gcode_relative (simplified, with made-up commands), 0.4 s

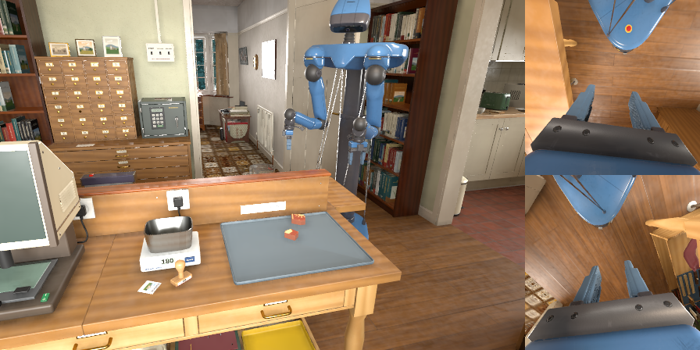R 270 -250 97, 0 0 -100, 77 64 0, 43. L 270 250 96, 0 0 -100, -76 64 0, 62. Base. Camera 1923 1053 642, -69 -64 -34, -68 73 0

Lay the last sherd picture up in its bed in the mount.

M100 (base) -13.2 47.1 -3.1
